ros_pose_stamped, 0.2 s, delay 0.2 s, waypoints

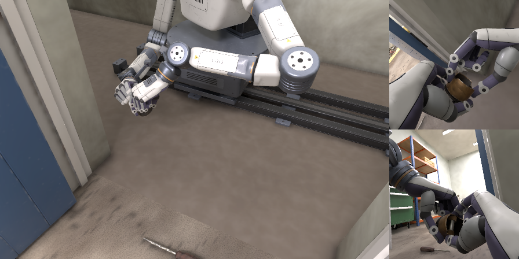R 480 201 215, -1 97 -25, 65 20 73, 22, tips 9 20 124, 16 70 125, 6 45 63, -10 43 56, -22 42 51. L 486 230 198, 13 -3 -99, -97 18 -14, 21, tips 32 -21 123, 19 -69 125, 6 -46 60, -10 -43 56, -22 -42 51. Base. Camera 744 891 746, -42 -61 -67, -82 57 1
right_pose: {position: {x: 0.4802, y: 0.2010, z: 0.2148}, orientation: {x: -0.271, y: -0.743, z: -0.572, w: 0.219}}
right_gripper: {position: 0.0223}
right_thumb: {thumb_x: 0.0090, thumb_y: 0.0200, thumb_z: 0.1240}
right_index: {index_x: 0.0160, index_y: 0.0696, index_z: 0.1250}
right_middle: {middle_x: 0.0062, middle_y: 0.0448, middle_z: 0.0628}
right_ring: {ring_x: -0.0100, ring_y: 0.0434, ring_z: 0.0557}
right_little: {little_x: -0.0218, little_y: 0.0420, little_z: 0.0507}
left_pose: {position: {x: 0.4855, y: 0.2304, z: 0.1979}, orientation: {x: -0.637, y: 0.768, z: -0.053, w: 0.043}}
left_gripper: {position: 0.0215}
left_thumb: {thumb_x: 0.0324, thumb_y: -0.0210, thumb_z: 0.1230}
left_index: {index_x: 0.0191, index_y: -0.0688, index_z: 0.1250}
left_middle: {middle_x: 0.0062, middle_y: -0.0460, middle_z: 0.0604}
left_ring: {ring_x: -0.0105, ring_y: -0.0427, ring_z: 0.0562}
left_little: {little_x: -0.0220, little_y: -0.0421, little_z: 0.0512}
base: {forward: 0.0000, left: 0.0000, turn_left: 0.000}

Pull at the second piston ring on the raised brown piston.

right_pose: {position: {x: 0.4824, y: 0.1905, z: 0.2221}, orientation: {x: -0.269, y: -0.741, z: -0.574, w: 0.222}}
right_gripper: {position: 0.0066}
right_thumb: {thumb_x: 0.0195, thumb_y: 0.0633, thumb_z: 0.1073}
right_index: {index_x: 0.0213, index_y: 0.0330, index_z: 0.1079}
right_middle: {middle_x: 0.0062, middle_y: 0.0443, middle_z: 0.0632}
right_ring: {ring_x: -0.0102, ring_y: 0.0431, ring_z: 0.0557}
right_little: {little_x: -0.0211, little_y: 0.0411, little_z: 0.0515}
left_pose: {position: {x: 0.4877, y: 0.2462, z: 0.1910}, orientation: {x: -0.640, y: 0.765, z: -0.046, w: 0.051}}
left_gripper: {position: 0.0069}
left_thumb: {thumb_x: 0.0187, thumb_y: -0.0531, thumb_z: 0.1140}
left_index: {index_x: 0.0199, index_y: -0.0391, index_z: 0.1129}
left_middle: {middle_x: 0.0062, middle_y: -0.0444, middle_z: 0.0635}
left_ring: {ring_x: -0.0107, ring_y: -0.0430, ring_z: 0.0559}
left_little: {little_x: -0.0216, little_y: -0.0420, little_z: 0.0512}
